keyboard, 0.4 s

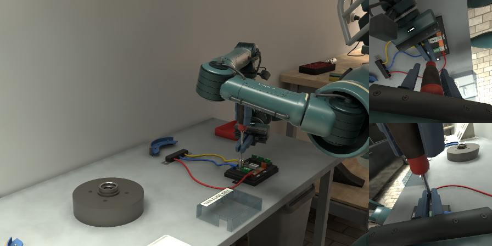R 192 552 1436, -46 30 -84, -88 0 48, 6. L 193 457 1440, 1 100 0, 36 0 -93, 46. Base. Camera 652, 1 31 95, 100 -2 0

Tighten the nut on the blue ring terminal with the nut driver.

L> q51
